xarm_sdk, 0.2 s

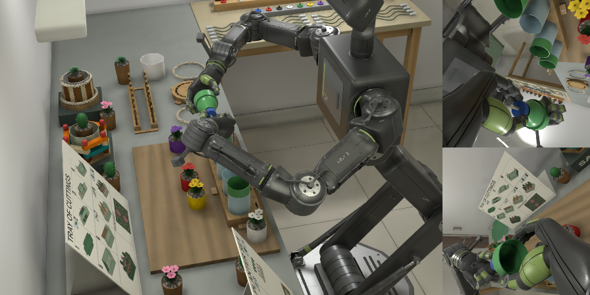R 470 -45 312, 0 100 2, 84 1 -54, 61, tips 14 5 125, 24 81 126, 6 82 126, -10 40 66, -21 39 60. L 467 42 313, 1 -100 0, 76 0 65, 24, tips 16 -26 125, 23 -64 125, 7 -66 125, -10 -43 56, -22 -42 51. Base. Camera 707 1524 1301, -14 -80 -59, -98 20 -4
right.set_servo_cartesian([469.9, -45.0, 312.1, -87.4, -57.2, -2.3])
right.set_gripper_position(543)
right.move_thumb(14.4, 5.0, 124.6)
right.move_index(23.9, 81.1, 125.6)
right.move_middle(6.4, 81.7, 125.5)
right.move_ring(-9.7, 40.3, 66.2)
right.move_little(-21.0, 38.9, 59.9)
left.set_servo_cartesian([467.1, 42.3, 312.6, 90.4, 49.1, 0.9])
left.set_gripper_position(214)
left.move_thumb(16.3, -26.0, 124.5)
left.move_index(23.1, -64.4, 125.2)
left.move_middle(6.8, -66.0, 124.7)
left.move_ring(-9.7, -43.4, 55.6)
left.move_little(-21.6, -41.6, 50.8)
base.move(0.0, 0.0, 0.0)

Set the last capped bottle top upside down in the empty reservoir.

right.set_servo_cartesian([469.0, -43.7, 312.8, -89.6, -32.2, -0.7])
right.set_gripper_position(407)
right.move_thumb(15.4, 15.0, 124.6)
right.move_index(23.8, 79.1, 125.6)
right.move_middle(6.4, 77.7, 124.5)
right.move_ring(-9.7, 40.2, 64.2)
right.move_little(-21.0, 38.8, 57.9)
left.set_servo_cartesian([467.3, 41.7, 311.6, 90.5, 35.7, 1.0])
left.set_gripper_position(80)
left.move_thumb(17.1, -42.7, 120.3)
left.move_index(21.9, -56.8, 123.0)
left.move_middle(6.6, -58.4, 121.8)
left.move_ring(-9.9, -43.7, 55.3)
left.move_little(-21.2, -41.6, 50.8)
